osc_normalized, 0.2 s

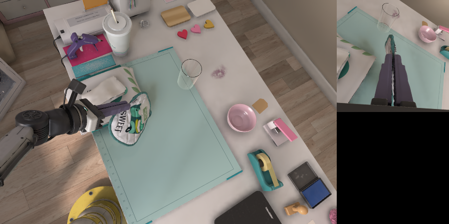R 447 -55 246, 62 -53 -57, -45 -84 30, 3. Camera 248 -164 828, 35 -2 -93, 27 -95 13

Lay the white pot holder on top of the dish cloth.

[0.182, 0.185, 0.014, -0.147, 0.102, 0.225, 1.00]
